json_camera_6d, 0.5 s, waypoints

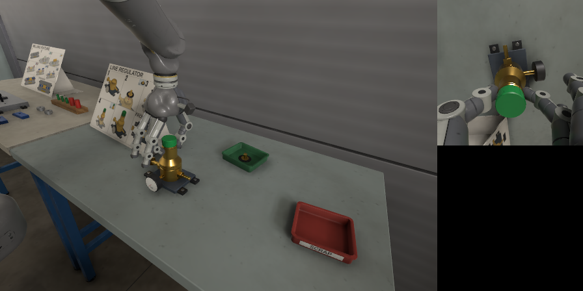R -145 -1 639, -6 87 48, -70 31 -65, 36, tips 0 -30 175, 30 95 176, 0 29 177, -30 94 176. Base. Camera 441, 5 -87 -49
{"arm": {"position": [-0.145, -0.001, 0.639], "rotation": [0.715, 0.374, -0.591, -0.697, 0.312, -0.646], "gripper": 0.036, "thumb": [0.000, -0.030, 0.175], "index": [0.030, 0.095, 0.176], "middle": [0.000, 0.029, 0.177], "ring": [-0.030, 0.094, 0.176]}, "base": [0.000, 0.000, 0.000]}

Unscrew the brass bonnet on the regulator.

{"arm": {"position": [-0.146, -0.003, 0.638], "rotation": [0.753, 0.356, -0.554, -0.656, 0.333, -0.678], "gripper": 0.021, "thumb": [0.000, -0.009, 0.168], "index": [0.030, 0.095, 0.176], "middle": [0.000, -0.003, 0.165], "ring": [-0.030, 0.094, 0.177]}, "base": [0.000, 0.000, 0.000]}
